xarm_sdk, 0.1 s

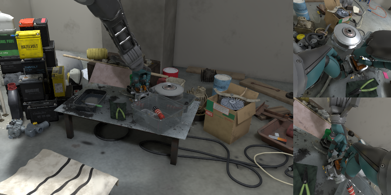R 486 11 95, 1 0 -100, 52 86 0, 0, tips 17 43 105, 20 53 106, 7 45 62, -10 43 56. L 478 63 58, -28 -70 -66, -89 -8 46, 18, tips 16 -24 124, 15 -69 125, 7 -44 69, -10 -41 62. Base. Camera 459 -1126 639, 4 89 -46, 100 -4 2
right.set_servo_cartesian([486.5, 10.5, 95.0, 179.9, 0.4, 148.9])
right.set_gripper_position(0)
right.move_thumb(16.8, 42.9, 104.6)
right.move_index(19.6, 52.8, 105.8)
right.move_middle(6.5, 45.0, 62.5)
right.move_ring(-10.1, 42.9, 56.0)
left.set_servo_cartesian([477.7, 63.2, 58.3, 145.4, -36.6, -62.7])
left.set_gripper_position(157)
left.move_thumb(16.3, -23.8, 124.5)
left.move_index(15.0, -69.4, 125.3)
left.move_middle(6.6, -43.7, 69.3)
left.move_ring(-9.9, -41.1, 61.8)
base.move(0.0, 0.0, 0.0)

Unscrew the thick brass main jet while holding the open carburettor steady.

right.set_servo_cartesian([486.3, 10.1, 93.9, 180.0, 0.3, 149.6])
right.move_thumb(20.0, 57.7, 95.2)
right.move_index(22.6, 38.8, 96.8)
right.move_middle(6.6, 45.2, 62.2)
right.move_ring(-10.1, 43.2, 56.1)
left.set_servo_cartesian([477.0, 64.7, 57.8, 145.5, -36.5, -62.7])
left.set_gripper_position(126)
left.move_thumb(15.1, -26.1, 124.5)
left.move_index(15.2, -67.3, 125.5)
left.move_middle(6.6, -43.7, 71.4)
left.move_ring(-9.9, -40.7, 62.5)
